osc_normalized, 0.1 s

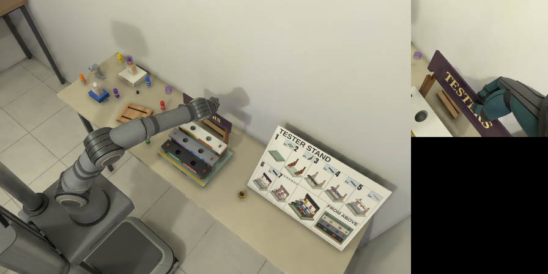R 588 -137 241, 10 11 -99, 98 15 11, 0, tips 14 36 102, 18 49 104, 3 48 102. Base. Camera 0 -592 1171, 44 36 -83, 64 -77 0

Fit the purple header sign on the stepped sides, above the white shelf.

[-0.004, 0.005, -0.015, 0.000, 0.000, 0.000, 1.00, 0.000, 0.000, 0.000, 0.000, 0.000, 0.000, 0.000, 0.000, 0.000, 0.000, 0.000, 0.000]
